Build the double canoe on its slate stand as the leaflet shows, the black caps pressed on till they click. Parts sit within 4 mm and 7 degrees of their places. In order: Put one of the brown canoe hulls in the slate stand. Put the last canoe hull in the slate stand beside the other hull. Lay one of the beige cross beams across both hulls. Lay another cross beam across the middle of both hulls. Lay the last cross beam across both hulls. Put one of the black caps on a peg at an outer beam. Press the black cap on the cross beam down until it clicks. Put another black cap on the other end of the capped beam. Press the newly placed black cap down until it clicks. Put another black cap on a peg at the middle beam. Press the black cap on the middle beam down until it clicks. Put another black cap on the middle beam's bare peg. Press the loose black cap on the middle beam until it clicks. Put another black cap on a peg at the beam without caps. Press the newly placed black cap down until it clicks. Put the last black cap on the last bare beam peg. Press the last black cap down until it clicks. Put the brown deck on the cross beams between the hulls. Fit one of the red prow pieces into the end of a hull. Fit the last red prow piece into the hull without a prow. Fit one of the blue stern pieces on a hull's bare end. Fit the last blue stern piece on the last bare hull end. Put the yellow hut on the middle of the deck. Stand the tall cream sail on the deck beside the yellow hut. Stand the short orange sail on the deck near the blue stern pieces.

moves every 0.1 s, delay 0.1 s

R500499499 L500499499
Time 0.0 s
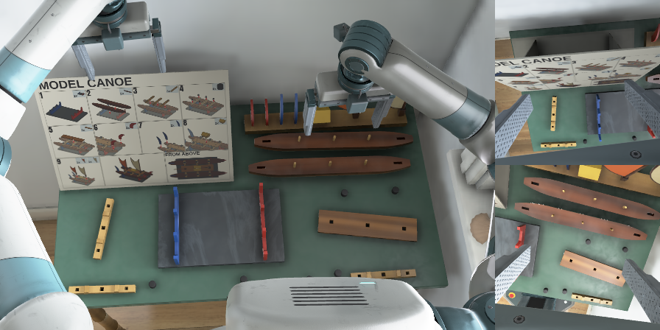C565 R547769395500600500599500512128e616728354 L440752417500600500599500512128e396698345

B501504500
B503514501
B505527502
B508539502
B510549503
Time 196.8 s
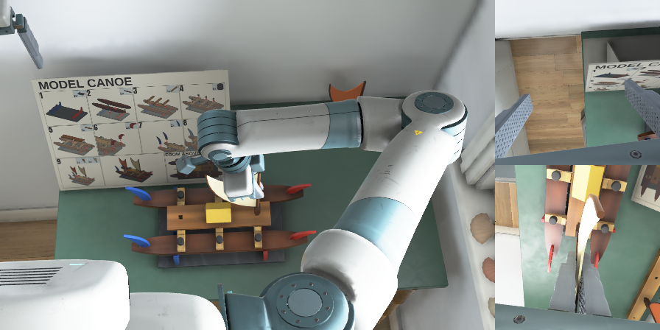C565 R504785365525597501495500600006e572710361 L379752419500600500599500514128e337698346

R499503499
R499507499
R500510499
R500509499500500499500
R498506499501500497500
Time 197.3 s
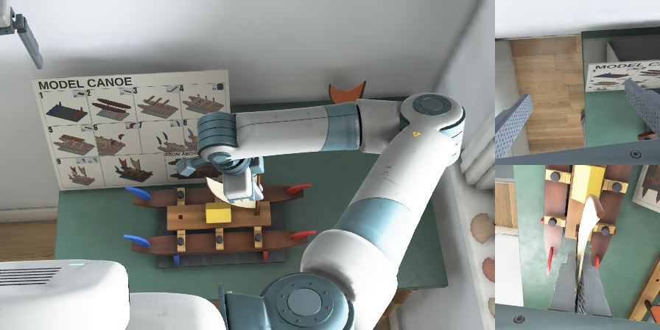C565 R504788365525597501495500600006e571712361 L379752419500600500599500514128e337698346

R495502499501500495500
hold
hold
hold
hold
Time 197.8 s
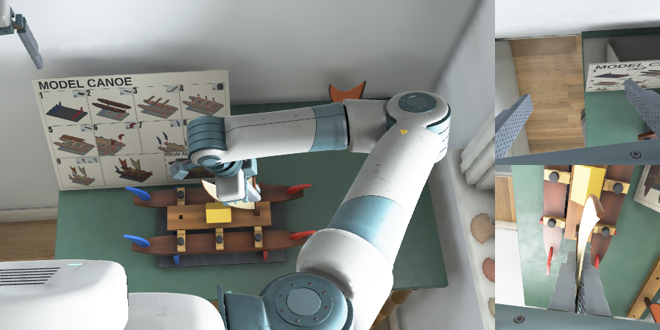C565 R503789365530595502495500600006e567713363 L379753419500600500599500514128e337698346

R500499499500500500514
hold
hold
hold
hold
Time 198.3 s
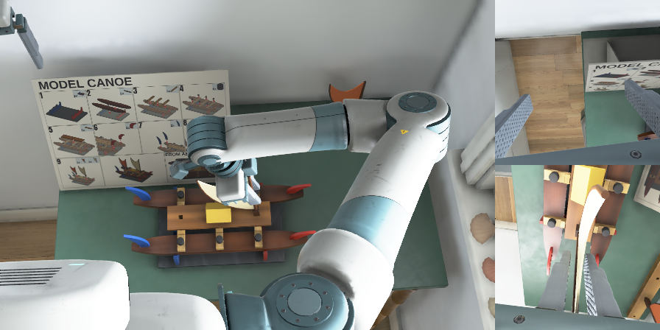C565 R503789366530595501495500600020e567713363 L379752419500600500599500514128e337698346

hold
R500492499e499488506
R500482499e499477510
R500465499e499461515
R500452499e501454515
R500442499e499444516
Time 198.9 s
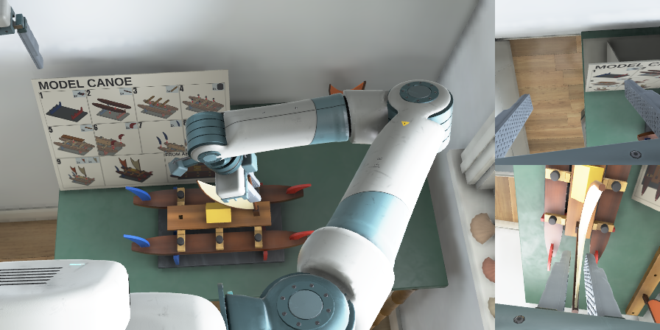C565 R503781366530595502495500600020e567702367 L379752419500600500599500514128e337698346

R501441499e501445512
R503449501500501500500e505455506
R507461506500501501500e510467499
R515480514499500502500
R523496524499500504500
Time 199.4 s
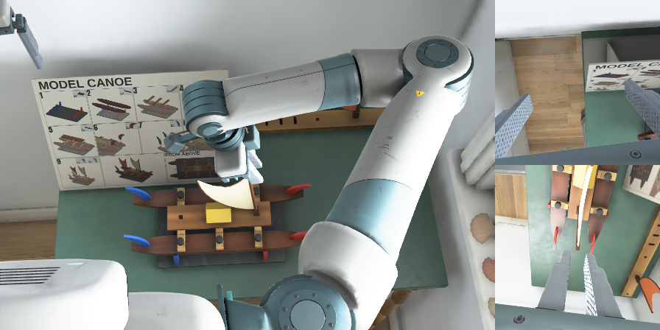C565 R504760367529596502496499600020e570684368 L379753419500600500599500514128e337698346

R531508534500500505500
R538515540501500506500
R541518543501499506500
R541520544501499507500
R541520545501500507500
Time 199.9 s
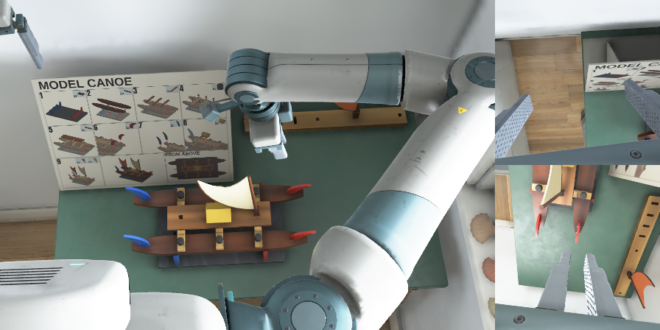C565 R519764383521598501495500600020e586685356 L379752419500600500599500514128e337698346

R541520545501500507500
R541520545501500507500
R541520545501499507500
R541520545501499506500
R540519545502500506500
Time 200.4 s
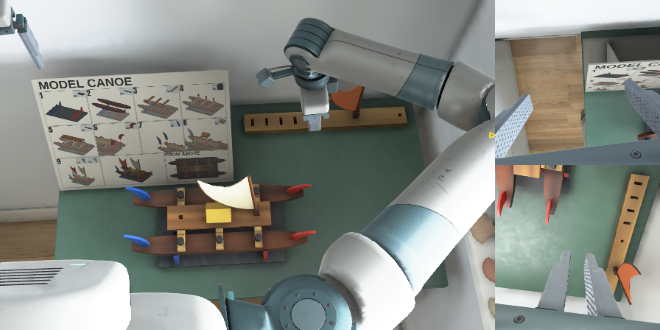C565 R537774403510599501495500600020e594687348 L379752419500600500599500514128e337698346

R539519545502500507500
R540519545502500507500
R540520545501500507500
R539520544501500506500
R535518541501500506500
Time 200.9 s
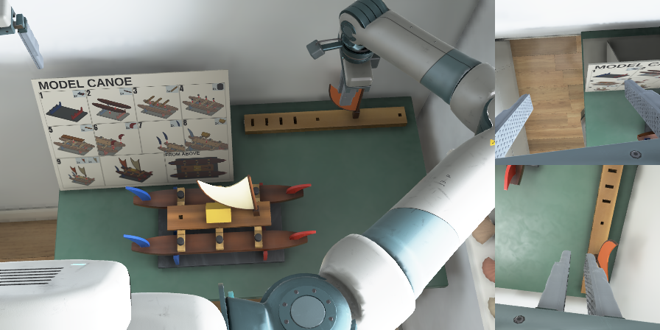C565 R556783423500600501495499600020e593692349 L379752419500600500599500514128e337698346

R530516535501500505500
R522513526501500504500
R514510517
R505505508
R501502503501500500500
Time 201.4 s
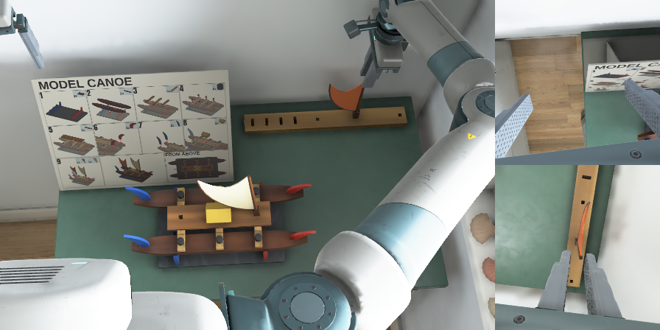C565 R567789436493600501495498600020e586697354 L379752419500600500599500514128e337698346

hold
R499499499
hold
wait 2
R498498498
hold
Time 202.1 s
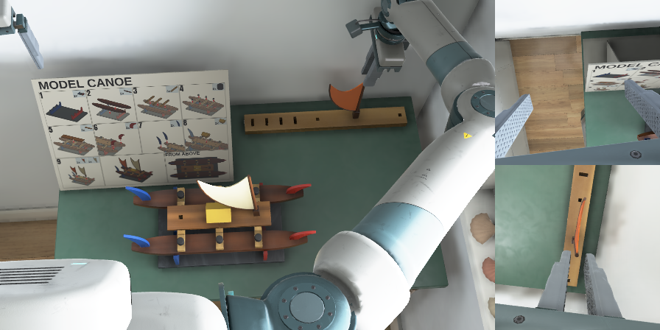C565 R567790436493600502495498600020e586697354 L379752419500600500599500514128e337698346

hold
hold
R499506499
R499516499
R498531498e485515509
R499541498
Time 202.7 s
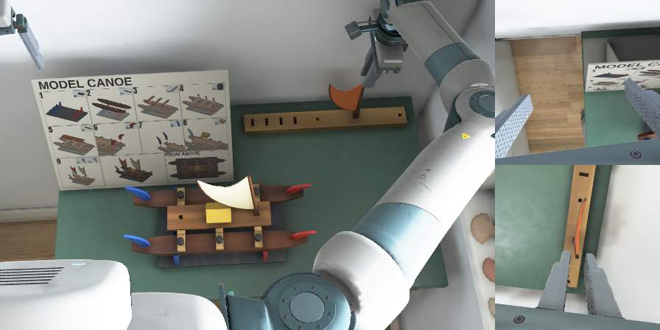C565 R567793436493600502495498600020e585699355 L379752419500600500599500514128e337698346

R499545498
R499543499
R499534498
R499524498
R499512498
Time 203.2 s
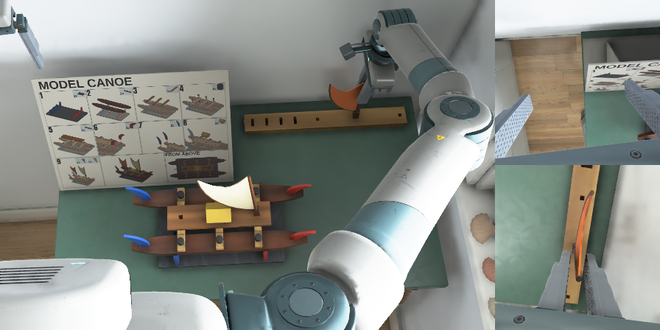C565 R567812436493600502495498600020e578709357 L379752419500600500599500514128e337698346

hold
hold
hold
R499498499501500500480
hold
